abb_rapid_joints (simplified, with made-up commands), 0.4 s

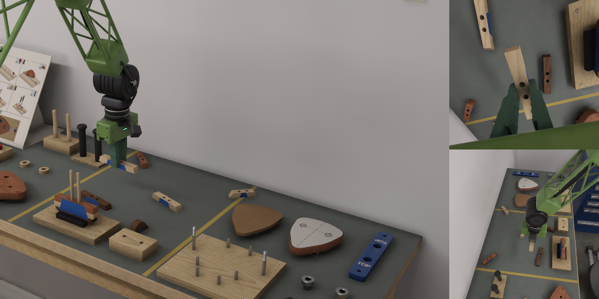R joints -11 39 110 0 31 -83, 799 140 100, 1 0 -100, -100 -7 -1, 17. Torso joints 684. Base. Camera -346 -1028 883, 74 53 -41, 60 -80 4
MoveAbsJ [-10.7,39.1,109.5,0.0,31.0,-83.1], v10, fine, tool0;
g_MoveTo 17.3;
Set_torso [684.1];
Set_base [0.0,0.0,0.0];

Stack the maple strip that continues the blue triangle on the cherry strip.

MoveAbsJ [-11.5,31.2,120.3,0.0,28.3,-84.1], v300, fine, tool0;
g_MoveTo 0.0;
Set_base [-0.1,0.1,0.0];
